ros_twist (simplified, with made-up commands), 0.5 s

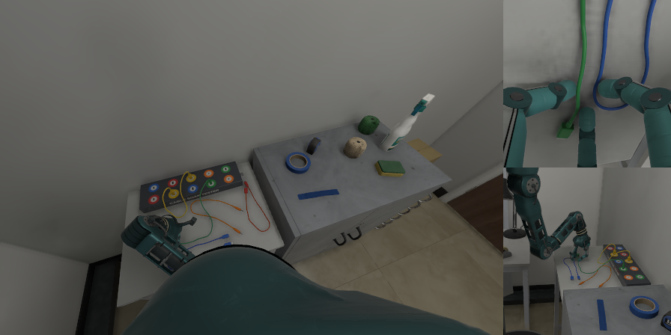R 335 226 20, -21 7 -98, -92 33 22, 27, tips 0 -21 152, 19 11 152, -19 11 152. Base. Camera 102 -18 735, 59 -14 -79, -23 -97 0

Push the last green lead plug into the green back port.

twist: {linear: {x: -0.022, y: 0.040, z: 0.005}, angular: {x: 0.00, y: 0.00, z: 0.00}}
gripper: {position: 0.029}
thumb: {thumb_x: 0.000, thumb_y: -0.002, thumb_z: 0.001}
index: {index_x: 0.000, index_y: 0.000, index_z: 0.000}
middle: {middle_x: 0.000, middle_y: 0.000, middle_z: 0.000}
cmd_vel: {linear: {x: 0.000, y: 0.000}, angular: {z: 0.000}}
